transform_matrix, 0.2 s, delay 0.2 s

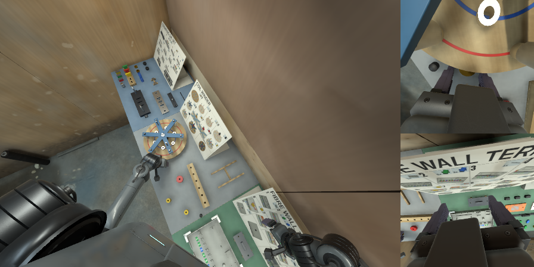R 221 -325 227, 0 0 -100, -50 -87 0, 94. L 242 328 15, 10 4 -99, 44 -90 0, 58. Base. Head 29 68. Camera 210 28 969, 33 18 -93, 48 -88 0
right matrix: 0.866 -0.500 0.002 0.221 -0.500 -0.866 -0.002 -0.325 0.002 0.001 -1.000 0.227; gripper: 0.094
left matrix: 0.891 0.443 0.096 0.242 0.441 -0.897 0.044 0.328 0.106 0.003 -0.994 0.015; gripper: 0.058
base: 0.000 0.000 0.000
head: 0.504 1.185

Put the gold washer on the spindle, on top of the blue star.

left matrix: 0.891 0.443 0.097 0.242 0.440 -0.897 0.044 0.327 0.106 0.003 -0.994 0.015; gripper: 0.000
head: 0.502 1.185
